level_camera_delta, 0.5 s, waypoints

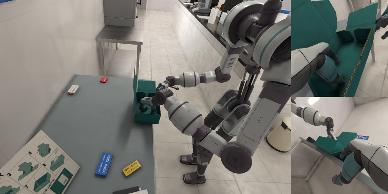R 155 813 1021, -53 56 -64, -34 -83 -44, 52, tips 22 9 153, 22 108 155, 9 54 92. L 69 771 781, 0 100 0, 80 0 -60, 29, tips 21 -25 153, 21 -94 155, 9 -54 93. Base. Camera 1575, 5 63 78, 100 -8 0

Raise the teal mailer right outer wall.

R487446490524465492473t500519500i500483500m500500500 L501507499499500499504t499503501i499498501m500500500 B500500500
